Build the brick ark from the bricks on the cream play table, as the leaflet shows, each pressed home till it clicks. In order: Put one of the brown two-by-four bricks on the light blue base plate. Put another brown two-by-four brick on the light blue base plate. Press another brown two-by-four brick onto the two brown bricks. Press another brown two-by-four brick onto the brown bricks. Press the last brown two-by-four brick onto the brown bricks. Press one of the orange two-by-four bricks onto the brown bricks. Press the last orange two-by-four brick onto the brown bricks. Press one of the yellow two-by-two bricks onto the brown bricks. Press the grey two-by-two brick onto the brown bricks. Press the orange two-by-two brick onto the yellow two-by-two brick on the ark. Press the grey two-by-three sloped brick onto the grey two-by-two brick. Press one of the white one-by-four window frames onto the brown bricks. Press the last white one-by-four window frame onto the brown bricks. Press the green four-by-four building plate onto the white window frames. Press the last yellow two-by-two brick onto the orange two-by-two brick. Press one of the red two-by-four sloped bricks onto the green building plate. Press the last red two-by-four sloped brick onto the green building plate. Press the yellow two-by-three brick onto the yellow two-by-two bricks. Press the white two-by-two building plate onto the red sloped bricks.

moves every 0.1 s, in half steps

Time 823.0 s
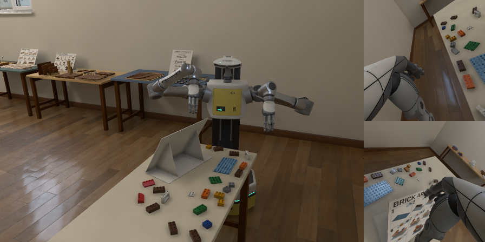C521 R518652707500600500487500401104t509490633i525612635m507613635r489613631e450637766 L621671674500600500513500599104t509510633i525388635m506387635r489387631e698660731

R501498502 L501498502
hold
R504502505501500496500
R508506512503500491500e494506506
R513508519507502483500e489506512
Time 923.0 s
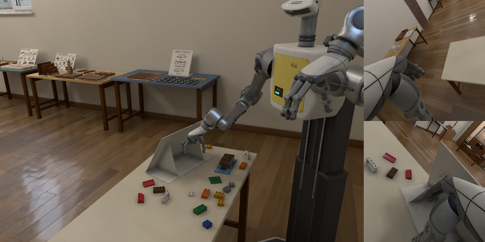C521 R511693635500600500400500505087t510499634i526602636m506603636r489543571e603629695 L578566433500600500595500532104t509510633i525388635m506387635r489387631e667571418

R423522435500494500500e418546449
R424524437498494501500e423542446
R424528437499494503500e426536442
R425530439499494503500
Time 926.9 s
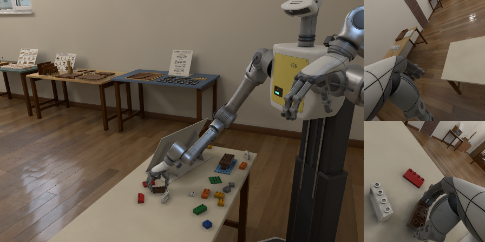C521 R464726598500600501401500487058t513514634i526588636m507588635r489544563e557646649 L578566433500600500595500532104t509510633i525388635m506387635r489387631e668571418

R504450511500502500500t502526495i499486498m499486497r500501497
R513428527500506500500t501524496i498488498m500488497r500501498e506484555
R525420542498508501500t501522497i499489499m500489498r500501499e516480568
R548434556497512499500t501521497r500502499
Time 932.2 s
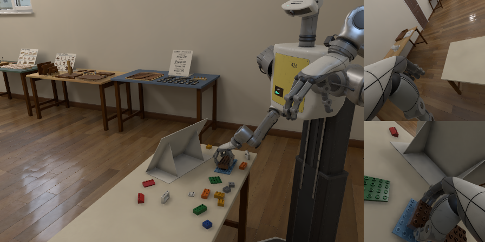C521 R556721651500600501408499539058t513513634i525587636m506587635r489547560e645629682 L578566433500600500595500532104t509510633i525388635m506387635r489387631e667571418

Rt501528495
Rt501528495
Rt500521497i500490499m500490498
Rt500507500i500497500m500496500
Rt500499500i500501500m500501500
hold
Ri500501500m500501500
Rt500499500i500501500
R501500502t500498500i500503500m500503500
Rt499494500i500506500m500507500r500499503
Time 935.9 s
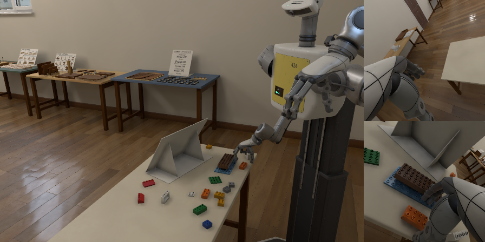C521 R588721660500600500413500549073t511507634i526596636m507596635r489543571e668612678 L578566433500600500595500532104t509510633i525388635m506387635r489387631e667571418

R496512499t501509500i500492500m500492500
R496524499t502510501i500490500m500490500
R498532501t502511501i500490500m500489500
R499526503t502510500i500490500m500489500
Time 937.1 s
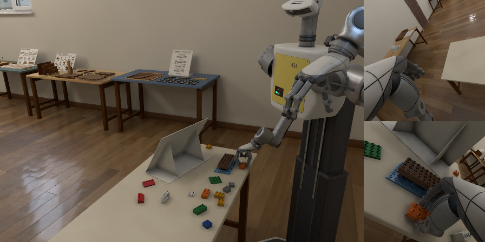C521 R588727660500600500413500549026t515529634i526571636m507571635r489543569e667617675 L578566433500600500595500532104t509510633i525388635m506387635r489387631e667571418

Rt504534487i498482494m499483493r500500497
Rt503533487r500500497
Rt503533487r500500497
Rt503532488i498483495m499484494r500501497
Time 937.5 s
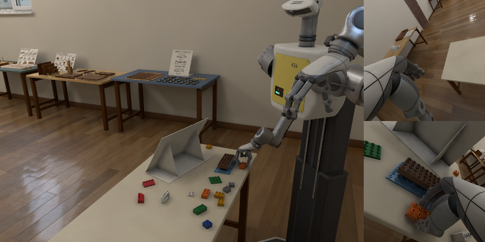C521 R588727660500600500413500549025t515530634i526571635m507571635r489544565e667617675 L578566433500600500595500532104t509510633i525388635m506387635r489387631e667571418

Rt503530489m499485494r500501497
Rt503529490i497484495r500501497
R501496502t502527490i497485495m499486494e496496508
R502476499500496500500t502526491i498485496m499486495r500501498e501482516
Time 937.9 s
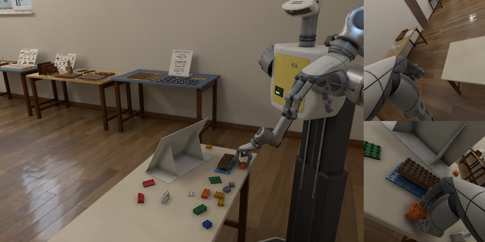C521 R588726660500600500413500549026t515529634i525571636m506571635r489545561e666617676 L578566433500600500595500532104t509510633i525388635m506387635r489387631e667571418

R501454497500490500500t502526492i498486496m500487495e506466525
R501440491500480500500t502526491r499502499e504452539
R499438485500470500500t502526492
R493452485500464500500t502526492m499487495
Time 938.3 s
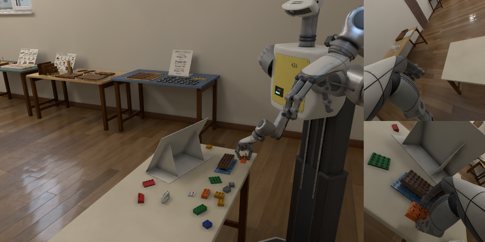C521 R588714658500600500406500533026t515529634i525571636m507571635r488547560e667607684 L578566433500600500595500532104t509510633i525388635m506387635r489387631e667571418

R483466487500464500500t502526492i499486496
R472476491500464500500t502526491
R460482492498464501500t502526491e439482558
R446488497497462499500t502526492e422486564
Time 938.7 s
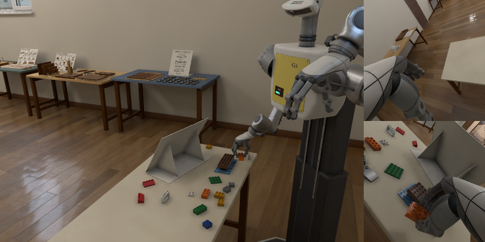C521 R581709655500600501400500507026t515529634i526571636m507571635r488547560e658602694 L579566433500600500595500532104t509510633i525388635m506387635r489387631e667571418

R433490501497462499500t502526492e409490562
R424492506498464501500t502526492e401490558
R419494510500464500500t502525492e398488553
R423496515500464500500t502526492e403486543
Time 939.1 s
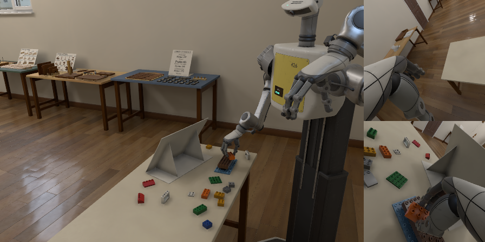C521 R565708656500600500402500479026t515529634i526571636m507571635r488547560e638600707 L578566434500600500595500532104t509510633i525388635m506387635r489387631e667571418

R429496520500464500500t502525492i498487496e411482536
R439498525500462500500t502525492
R453498528498462501500t502525492
R470498531498464501500t502525492
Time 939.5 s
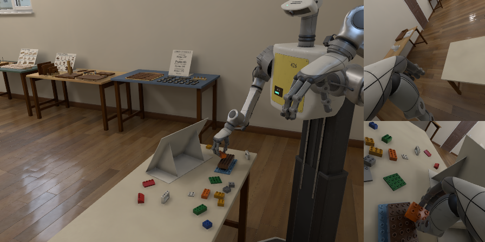C521 R553707662500600500412500453026t515529634i526571636m507571635r488547560e623597712 L578566434500600500595500532104t509510633i525388635m506387635r489387631e667571418

R488498534500464500500t502525492
R504498537500464500500t502525492
R517498539499464498500t502525492
R528500539499464498500t502525492
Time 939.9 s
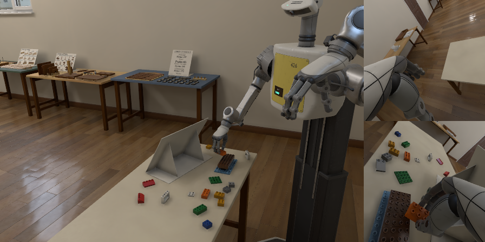C521 R554707669500600500428500431026t515529634i526571636m507571635r488547560e625597712 L578566434500600500595500532104t509510633i525388635m506387635r489387631e667571418

R537502540500464500500t502525492
R546504542500464500500t502525492
R549506540500464500500t502525492
R549510539500468500500t502525492
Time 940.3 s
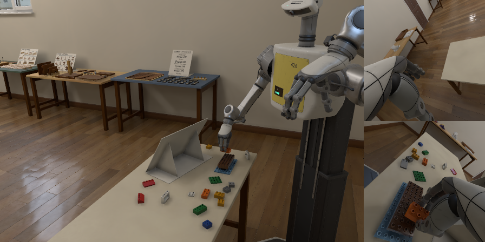C521 R564708678499600500449500414026t515529634i526571636m507571635r488547560e631597710 L578566434500600500595500532104t509510633i525388635m506387635r489387631e667571418

R545514534499472498500t502525492
R535520524499480498500t502525492
R524524515500488500500t502525492
R513516506500494500500t502525492
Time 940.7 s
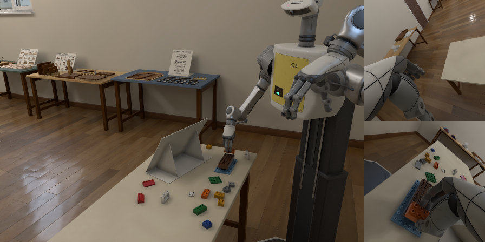C521 R570713683499600499460499408026t515529634i526571636m507571635r488547560e633599709 L578566434500600500595500532104t509510633i525388635m506387635r489387631e667571418

Rt502525492
R500500500501500497500t502525492
Rt502525492
Rt502525492
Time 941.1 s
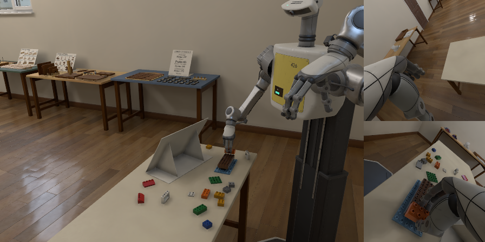C521 R570713683500600500461500408026t515529634i526571636m507571635r488547560e632599709 L578566434500600500595500532104t509510633i525388635m506387635r489387631e667571418

Rt502525492
Rt502525492
Rt502525492
Rt502525492
Rt502525492
Rt502525492
Rt502525492
Rt503525492
R500500500t503525492
R501504502499502503500t503525492
R501506502t503525492
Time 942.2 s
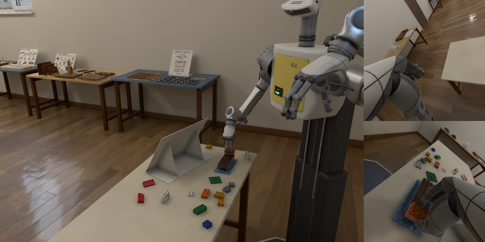C521 R570714683500600499460499408026t515529634i526571636m507571635r488547560e632600709 L578566434500600500595500532104t509510633i525388635m506387635r489387631e667571418

R501506502t503525492
R500506500t503525492
R502508499t503525492
Rt503525492
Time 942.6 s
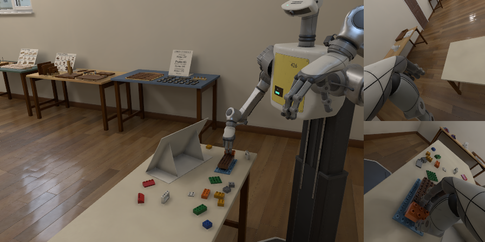C521 R570715683499600499460499408026t515529634i526571636m507571635r488547560e633601708 L578566434500600500595500532104t509510633i525388635m506387635r489387631e667571418

R500502500t503525492
Rt503525492
Rt503525492
Rt503525492
R500500500502500499500t503525492
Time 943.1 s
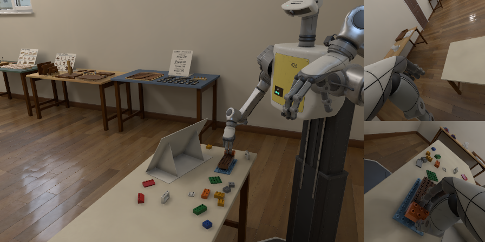C521 R570715683499600500460499408026t515529634i526571636m507571635r488547560e633601708 L578566434500600500595500532104t509510633i525388635m506387635r489387631e667571418

R499502498t503525492
R499504498502500499500t503525492
R499506496t503525491
R499508496t503526491
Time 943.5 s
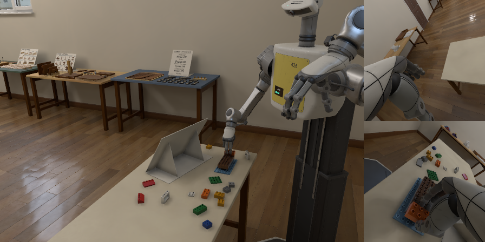C521 R570715683500600501460501408026t515528634i526570635m507571635r488547560e632601708 L578566434500600500595500532104t509510633i525388635m506387635r489387631e667571418

R499512496t503527491
R499512498t504532489i498486496m499487495
R499512498498500501500t504533489
Rt504533488
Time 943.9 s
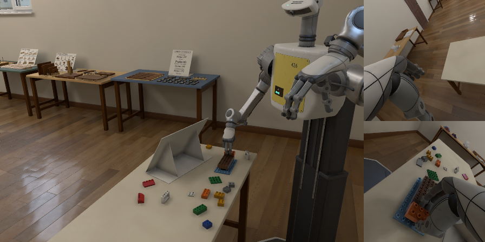C521 R570716682500600500460500408026t515528634i526569635m507570634r488547560e632602708 L578566433500600500595500532104t509510633i525388635m506387635r489387631e667571418

R499510498498500501500t504532489
R499508498t504532489
R499506496502500499500t504531489i498487496m499489496
R498504494504500499500t504531490i498488496
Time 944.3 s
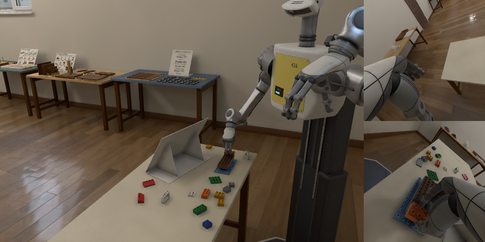C521 R570716682500600501460500408026t515528634i526569635m506570634r488547560e632602708 L578566434500600500595500532104t509510633i525388635m506387635r489387631e667571418

R498502494506500498500t504530490
Rt504530490
R500500500500500500500t504529491m500490497
R501498502496500501500t503529491
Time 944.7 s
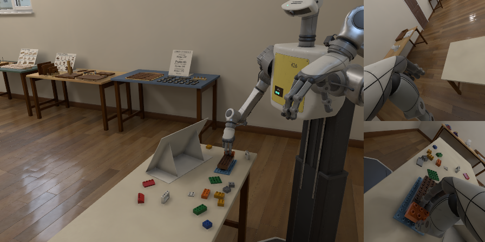C521 R569716681500600502460502408026t515528634i526570635m506570635r488547560e631601709 L578566434500600500595500532104t509510633i525388635m506387635r489387631e667571418

Rt503529491i498488497
Rt503528491m500489496
Rt503527491
Rt503527491
Rt501514497i499494498m499494498
Rt500501500i500501500m499500500
Rt500499500m500501500
Ri500501500
Rm500501500
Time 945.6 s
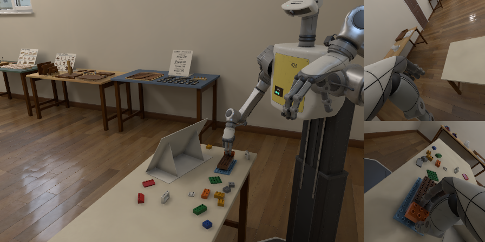C521 R569716681500600501460501408030t515526634i526572636m507573636r488547560e631602708 L578566434500600500595500532104t509510633i525388635m506387635r489387631e667571418

Rt500499500i500501500m500501500
Rt499496500i500505500m500505500
Rt499493500i500509500m500507500r500498505
Rt499493500i500509500m500509500r500499505
Rt499496500r501499506
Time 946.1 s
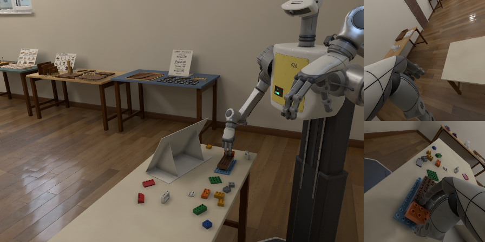C521 R569716681500600501460501408046t513519634i526582636m507582636r489546565e631602708 L578566434500600500595500532104t509510633i525388635m506387635r489387631e667571418

Rm500503500r501499505
Rr500499505
Rr500499504
Rt500501500r500499502
